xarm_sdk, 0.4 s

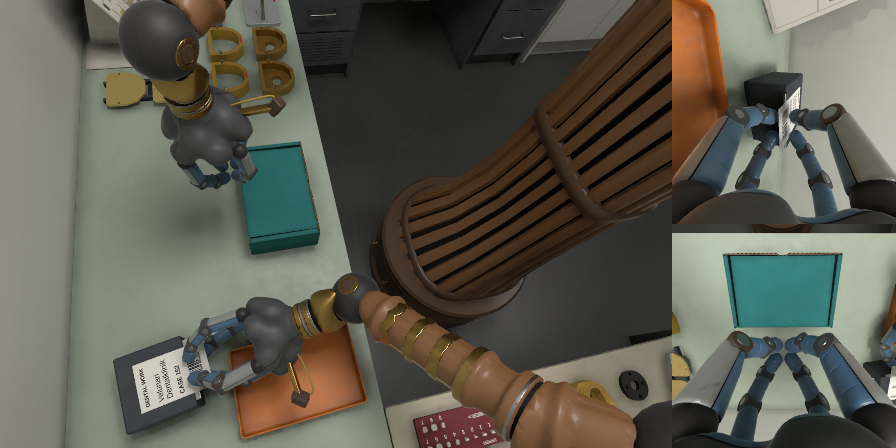R 784 18 1012, -14 0 -99, 70 71 -10, 12, tips 0 -16 176, 15 0 176, 0 15 176, -17 0 176. L 872 330 918, 93 16 -34, 12 74 66, 30, tips 0 24 179, 24 0 179, 0 -25 179, -25 0 179. Base. Camera 744 397 1624, -19 -37 -91, -97 20 12
right.set_servo_cartesian([783.5, 18.5, 1011.6, -174.2, -5.7, 135.1])
right.set_gripper_position(51)
right.move_thumb(0.0, -16.2, 176.5)
right.move_index(15.1, 0.1, 176.2)
right.move_middle(-0.1, 15.2, 176.2)
right.move_ring(-16.8, 0.1, 176.0)
left.set_servo_cartesian([871.5, 330.0, 918.0, 117.4, 41.6, 118.8])
left.set_gripper_position(129)
left.move_thumb(0.0, 24.4, 178.7)
left.move_index(24.5, 0.0, 178.6)
left.move_middle(0.0, -24.8, 178.7)
left.move_ring(-24.7, -0.1, 179.0)
base.move(0.0, 0.0, 0.0)

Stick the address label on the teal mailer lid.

right.set_servo_cartesian([783.4, 18.1, 1011.6, -174.2, -5.7, 135.0])
right.set_gripper_position(30)
right.move_thumb(0.0, -18.9, 178.7)
right.move_index(18.2, -0.4, 178.9)
right.move_middle(-0.2, 18.2, 178.9)
right.move_ring(-19.0, -0.5, 178.6)
left.set_servo_cartesian([871.5, 329.8, 918.1, 117.4, 41.6, 118.8])
left.set_gripper_position(86)
left.move_thumb(0.0, 19.4, 178.7)
left.move_index(19.5, 0.0, 178.6)
left.move_middle(0.0, -19.8, 178.7)
left.move_ring(-19.7, -0.1, 179.0)
